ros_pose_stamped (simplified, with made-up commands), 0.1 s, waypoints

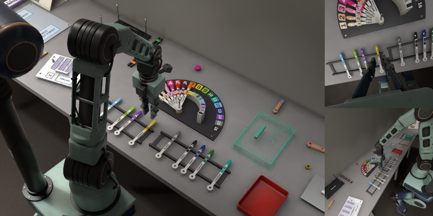R 385 128 108, 1 1 -100, 14 -99 -1, 23. Base. Camera -277 -563 1238, 47 45 -76, 69 -72 0
pose: {position: {x: 0.3852, y: 0.1280, z: 0.1082}, orientation: {x: -0.998, y: -0.069, z: -0.004, w: 0.004}}
gripper: {position: 0.0231}
base: {forward: 0.0000, left: 0.0000, turn_left: 0.000}

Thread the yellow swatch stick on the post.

pose: {position: {x: 0.3627, y: 0.1278, z: 0.0950}, orientation: {x: -0.999, y: -0.053, z: -0.001, w: 0.003}}
base: {forward: -0.0008, left: 0.0006, turn_left: 0.000}
